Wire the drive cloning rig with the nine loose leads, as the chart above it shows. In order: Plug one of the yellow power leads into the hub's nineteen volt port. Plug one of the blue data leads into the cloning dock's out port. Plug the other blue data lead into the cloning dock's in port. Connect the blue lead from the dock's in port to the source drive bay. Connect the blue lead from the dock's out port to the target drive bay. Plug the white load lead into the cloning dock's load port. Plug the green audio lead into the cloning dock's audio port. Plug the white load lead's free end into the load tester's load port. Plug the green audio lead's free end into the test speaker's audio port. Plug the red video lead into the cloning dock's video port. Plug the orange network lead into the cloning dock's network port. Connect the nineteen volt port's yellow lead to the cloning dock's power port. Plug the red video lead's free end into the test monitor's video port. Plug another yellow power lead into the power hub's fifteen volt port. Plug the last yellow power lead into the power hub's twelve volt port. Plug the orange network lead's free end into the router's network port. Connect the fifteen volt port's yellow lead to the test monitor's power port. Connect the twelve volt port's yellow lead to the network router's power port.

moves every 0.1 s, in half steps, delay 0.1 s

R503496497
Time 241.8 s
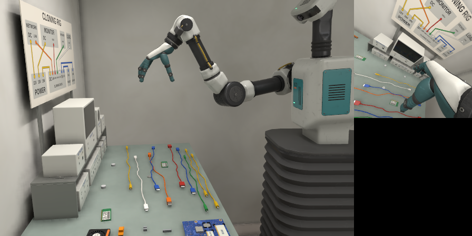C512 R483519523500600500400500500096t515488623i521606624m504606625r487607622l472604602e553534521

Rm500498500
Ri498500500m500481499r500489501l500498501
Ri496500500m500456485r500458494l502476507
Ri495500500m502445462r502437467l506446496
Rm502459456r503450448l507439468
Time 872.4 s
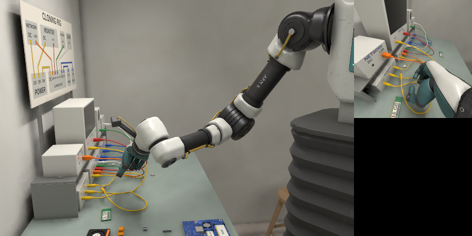C512 R456589459449586497495501600011t517529606i517565608m507544575r490540566l478539559e551551477

R498498514 B505507499
R498496514502498501500 B505507499
R501496513 B505506499
R500496511 B504505500
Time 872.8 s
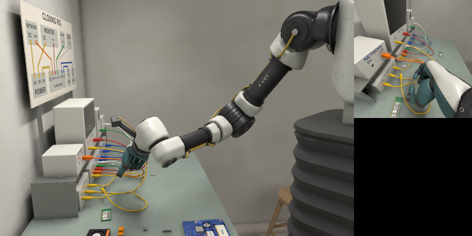C512 R456589460448586497495500600011t517529606i517565608m507544575r490540566l478539559e551549476

R499496508 B503504500
R499496508 B503504499
R501498507 B503503499
B502502500
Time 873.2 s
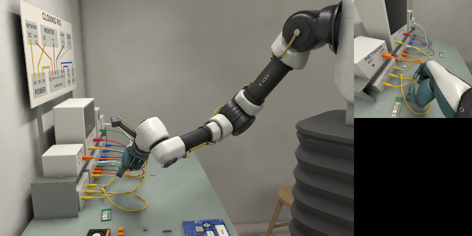C512 R456589460448586497495500600011t517529606i517565608m507544575r490540566l478539559e551547476

R502498501 B501502500
hold
R502496501
hold
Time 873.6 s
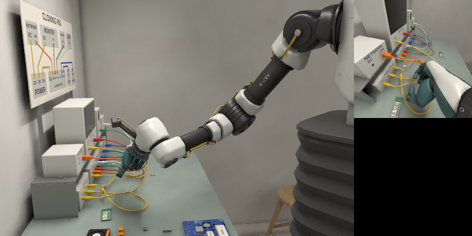C512 R456590459448586498495500600011t517529606i517565608m507544575r490540566l478539559e552547476

hold
hold
hold
R503504493500506500500
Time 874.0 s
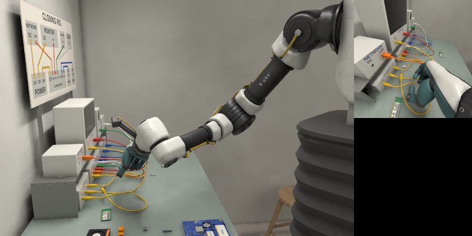C512 R456589460448586498495500600011t517529606i517565608m507544575r490540566l478539559e552547476

R506514485500512500500
R508526475500520500500
R509530469500524500500
R511538465500530500500
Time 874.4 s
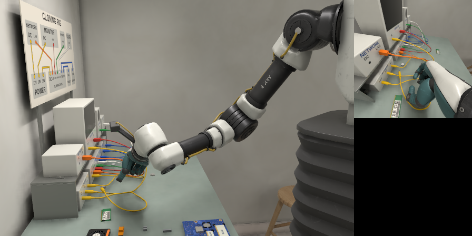C512 R457593457448586502504500600011t517529606i517565608m507544575r490540566l478539559e552550470

R513542464500532500500
R513544464500532500500
R511542470500526500500
R507542479500518500500
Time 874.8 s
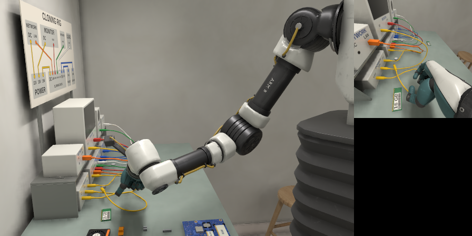C512 R459602451450586513525500597011t517529606i517565608m507544575r490540566l478539559e551555453

R505540489500510500500
R502534494
R501526498
R500514500
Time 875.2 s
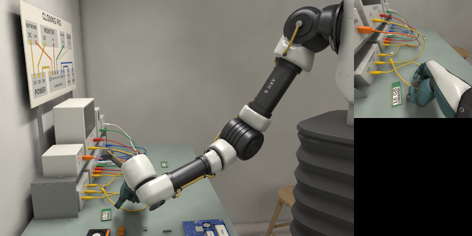C512 R460610449451586516531500595011t517529606i517565608m507544575r490540566l478539559e549556445

hold
hold
hold
R497506501
R495516502
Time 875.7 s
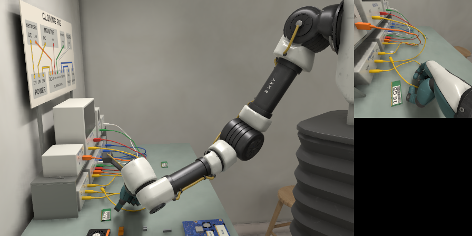C512 R460611449451586516531500595011t517529606i517565608m507544575r490540566l478539559e549556444

R492520503502502501500
R495520502
R497518501
R503516499
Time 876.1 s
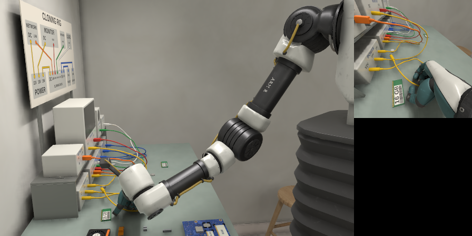C512 R458616450451586517532499595011t517529606i517565608m507544575r490540566l478539559e547555441

R503506499
hold
hold
Rt501504500i501495500
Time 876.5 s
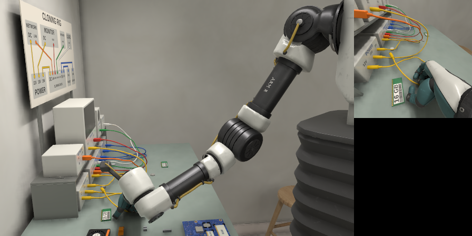C512 R458618450451586517532500595011t517529606i517565608m507544575r490540566l478539559e547555439

hold
Rt500504500i500495500
Ri501495500
Rt500502500i501495500
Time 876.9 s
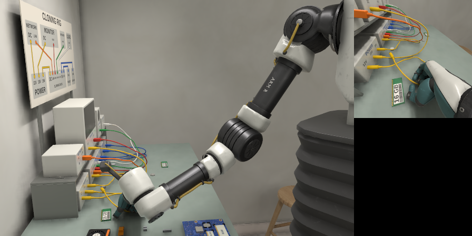C512 R458618450451586517532500595004t518533606i518560608m507544575r490540566l478539559e547555439

Rt500498500i501495500
Rt500496500i500495500
Ri500495499
Ri500495499
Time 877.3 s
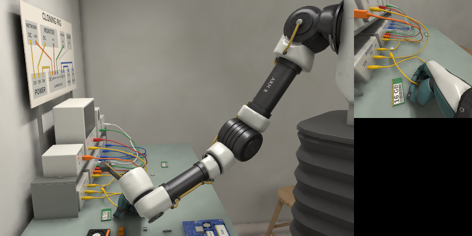C512 R458618450451586517532500595003t518531606i519554608m507544575r490540566l478539559e547555439

Ri501495499
Ri501496499
Rt500503499i500499499m500500499
Rt500504500i500498499
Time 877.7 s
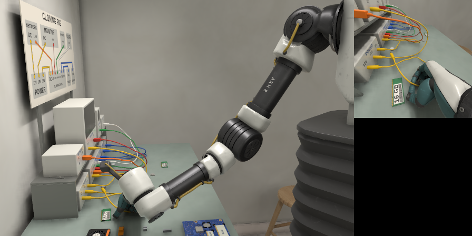C512 R458618450451586517532500595001t517530606i520549607m507544575r490540566l478539559e547555439

Rt500504501i500499500
Rt500505501
Rt500505500m500500501
Rt500506500
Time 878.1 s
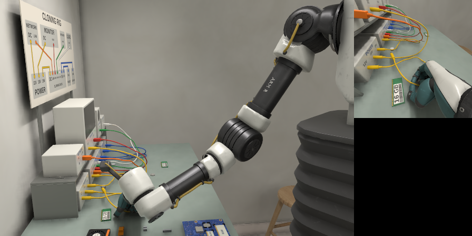C512 R458618450451586517532500595000t517534607i519549608m507544574r490540566l478539559e547555439

Rt500502499i500497498
Rt501504497i501495496m500500498r500500498l501500499
Rt501507496i502493495m500500497r500500497l501500497
R502488501m500500497
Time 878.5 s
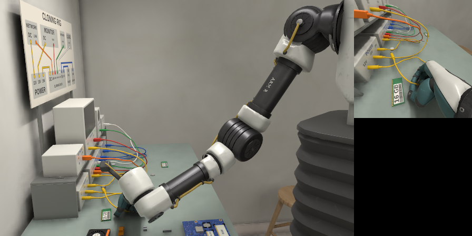C512 R458618450451586517532500595000t517535606i519549608m507544573r490540565l479539559e547555439

R503476499t500505498i501495497m500500497r500500497l501500497
R509470499t500503499i501496498m500500497r500500497
R517472501m500500497l500500498
R536478502500498500500m500500497r500501498l500501498
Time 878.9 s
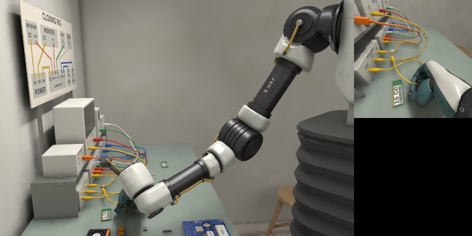C512 R459614450451586517532500595000t517535606i520549608m507544570r490540561l479539555e548556441

R549484503
R561492505500496500500
R564494503t500504498m500500499r500501499
R565496500498494499500
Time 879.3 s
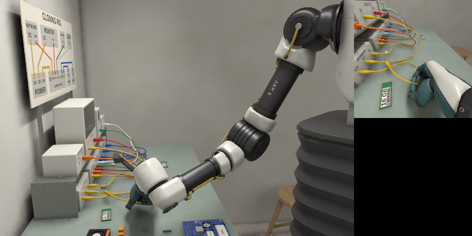C512 R468612451451586516530500595000t517535607i520549608m507544567r490541560l479540554e555558449

R564496497498494499500
R564500493500490500500
R563502490502488501500
R563504486500486500500
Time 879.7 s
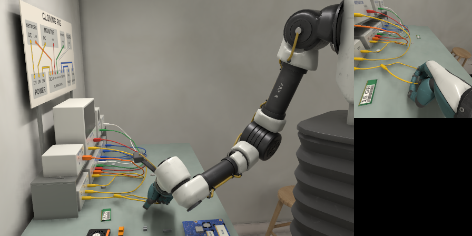C512 R481612450450586513525500597000t517535606i520549608m507544567r490542559l479540554e566561456

R561504485500486500500
R556504485500488500500
R551502487500490500500
R541502490500490500500
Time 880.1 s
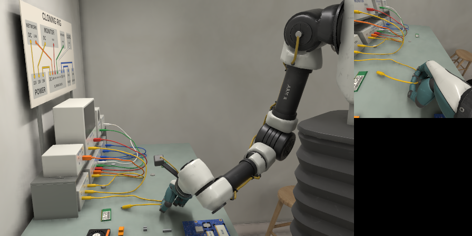C512 R492613447449586508516500599000t517535606i520549608m507544567r490542559l479540554e578562459

R529502493
R515500496
hold
hold
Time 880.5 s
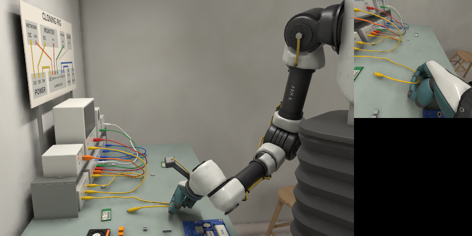C512 R497614446449586506513500599000t517535606i520549608m507544567r490542559l479540554e585563460

R501498498
hold
hold
hold
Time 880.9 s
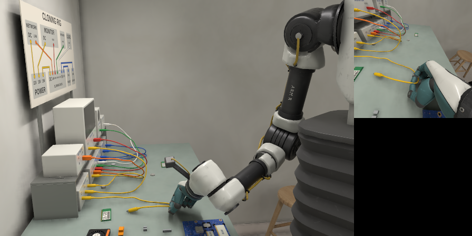C512 R497614446449586506513500599000t517535606i520549608m507544567r490542559l479540554e585563460

hold
R500500496
hold
hold
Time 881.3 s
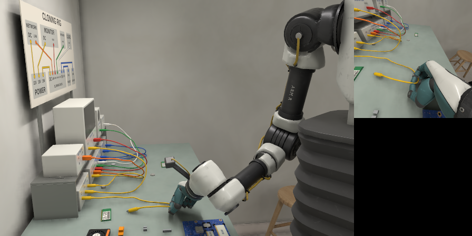C512 R497614446449586506513500599000t517535606i520549608m507544567r490542559l479540554e585563460

R499496497
hold
hold
R501498498
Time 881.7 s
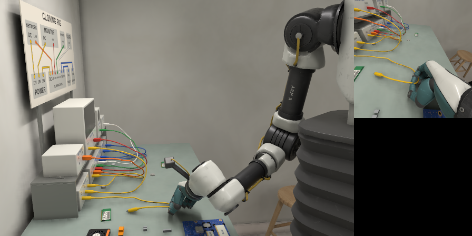C512 R497614446449586506513500599000t517535606i520549608m507544567r490542559l479540554e585563459

R501500498t500502499i500498498m500500501r500500501l500500501
R498504499500498500500t500498500i499506500m499500504r500500502l500499503
R491502501t500494501i498514500m499500506r500500504l500499504
R481500505500496500500t500493500i498515500m500500503r500500504
R473498506i498511500m500500502l500500503
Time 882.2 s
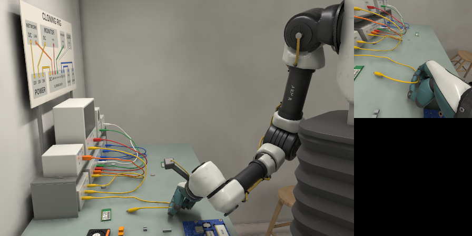C512 R496615446449586506512500599002t517533607i519555607m506544570r490542561l479540556e584563460

R472498505502496501500i499504500m500500502r499500502
R474496504502496501500
R477496503m500500502r500499501
R486496503500498500500
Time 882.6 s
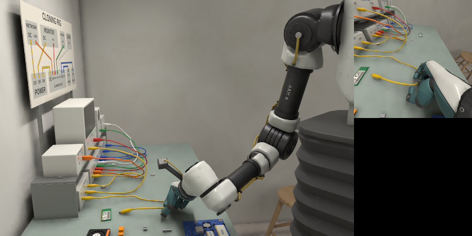C512 R491615447449586505509500600012t517528606i517566607m506544573r490541565l478540559e580562460

Rr500499501
hold
hold
R501498498
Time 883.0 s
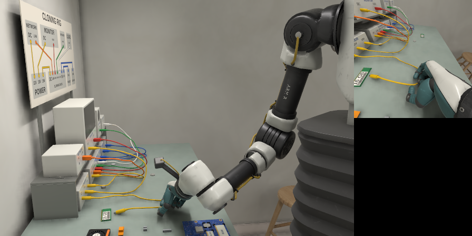C512 R489615448449586504508500600012t517528606i517566608m506544574r490540566l478540559e579562461

hold
hold
hold
hold
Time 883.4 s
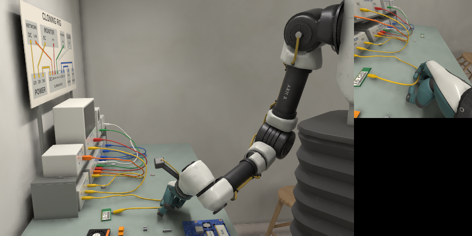C512 R489615448449586504508500600012t517528606i517566608m506544574r490540566l478540559e579562461

hold
hold
hold
hold
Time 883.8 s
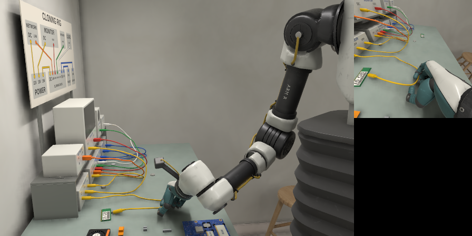C512 R489615448449586504508500600012t517528606i517566608m506544574r490540566l478540559e579562461

hold
hold
hold
R502484496
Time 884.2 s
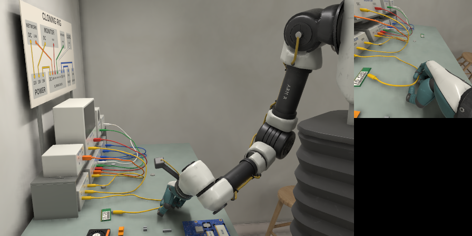C512 R489615448449586504508500600012t517528606i517566608m506544574r490540566l478540559e579562461

R502468496
R502452494
R500450496
R485456496500498500500
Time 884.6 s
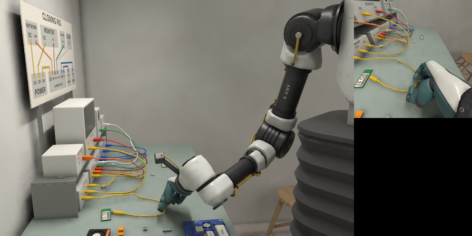C512 R489610448449586504508500600012t517528606i517566608m506544574r490540566l478540559e579561462

R462470497500494500500
R438484497500492500500
R422494499500490500500
R422500499500490500500
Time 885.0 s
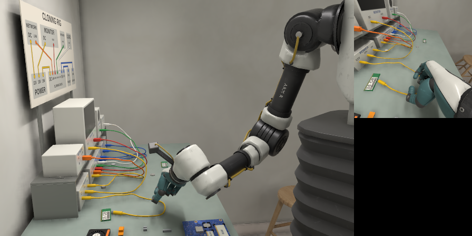C512 R483604447449586503505500600012t517528606i517566608m506544574r490540566l478540559e573560464

R431500499500492500500
R447500497502494501500
R464498498502494501500
R483498499
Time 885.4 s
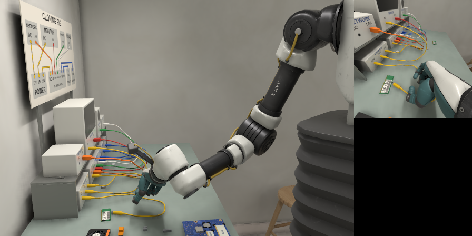C512 R469605447449586500500500600012t517528606i517566608m506544574r490540566l478540559e563559461

R494496499
hold
hold
hold
R493508495500504500500
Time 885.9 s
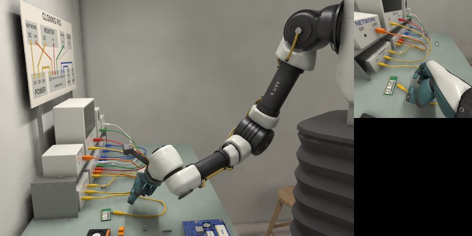C512 R467605447449586499498500600012t517528606i517566608m506544574r490540566l478540559e562558460

R485518494498508499500
R474530489497514501500
R471532487499516502500
R475530487500514500500
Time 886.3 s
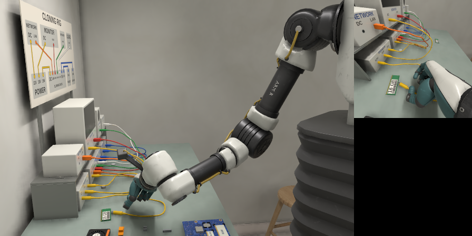C512 R463609446448586502504501600012t517528606i517566608m506544574r490540566l478540559e559559455

R482522490500510500500
R491510496
hold
hold
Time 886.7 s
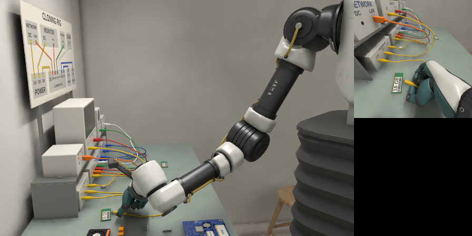C512 R460614445449586505510501599012t517528606i517566608m506544574r490540566l478540559e555558447

hold
hold
hold
R503496499
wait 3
R497504501500502500500
R494510504503506499500
